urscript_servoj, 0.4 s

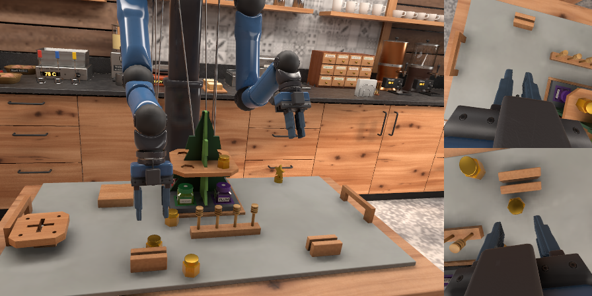R joints -5 35 55 0 -76 1, 689 -159 106, 24 2 -97, 7 -100 0, 52. L joints 6 6 123 0 -97 -3, 539 262 260, 52 5 -85, 6 -100 -3, 20. Torso joints 754. Base. Camera 1409 -183 541, -91 23 -34, 22 97 8
servoj([-0.0955, 0.6058, 0.9640, -0.0052, -1.3195, 0.0239]) # right
rq_move(114) # right
servoj([0.1017, 0.0974, 2.1524, 0.0022, -1.6997, -0.0508]) # left
rq_move(201) # left
set_torso([0.754])
set_base([0.000, 0.000, 0.0000])

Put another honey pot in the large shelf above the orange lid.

servoj([-0.0965, 0.5913, 0.9935, -0.0059, -1.3316, 0.0249]) # right
servoj([0.1032, 0.0917, 2.1635, 0.0034, -1.7023, -0.0517]) # left
set_base([0.021, 0.000, -0.0018])
